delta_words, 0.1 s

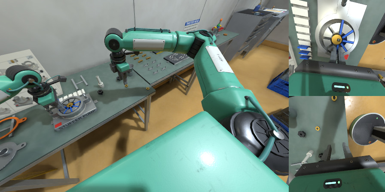R -119 361 418, 0 100 1, 60 0 -80, 38. L -445 438 284, 0 100 0, 60 0 -80, 5. Base. Camera 522, 0 77 64, 100 0 0

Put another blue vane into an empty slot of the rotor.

R right 0 L right 0 tipaway 0 open 10 B500500500
